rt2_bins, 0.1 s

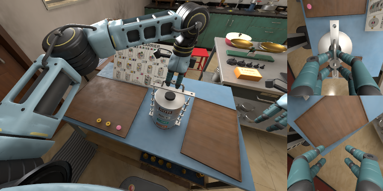R 439 -351 232, 0 0 -100, 74 -67 0, 48, tips 19 -32 131, 19 32 131, -19 33 131, -19 -32 131. L 484 -4 278, 0 0 -100, 99 -13 0, 0, tips 19 3 130, 19 -5 131, -19 -4 131, -19 4 131. Base. Head 16 48. Camera 130 20 582, 64 18 -75, 27 -96 0

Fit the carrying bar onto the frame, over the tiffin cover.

0 128 128 128 128 128 128 144 128 128 128 128 128 128 128 128 128 128 128 128 129 128 123 128 128 126 255 128 128 128 128 128 128 128 128 128 128 128 128 128 128 128 128 128
